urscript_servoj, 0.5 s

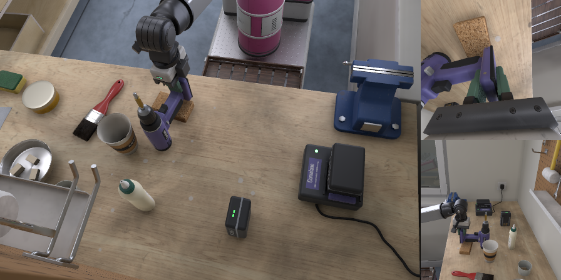R joints 8 108 121 184 5 -108 -87, 738 -103 991, 0 8 -100, -98 18 1, 21. Camera 1217 180 1734, -40 -19 -90, -23 97 -10
servoj([0.1454, 1.8765, 0.121, 0.184, 0.0793, -1.8823, -1.5120])
rq_move(198)

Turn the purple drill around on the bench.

servoj([0.1461, 1.8740, 0.106, 0.169, 0.0773, -1.7719, -1.5149])
rq_move(255)
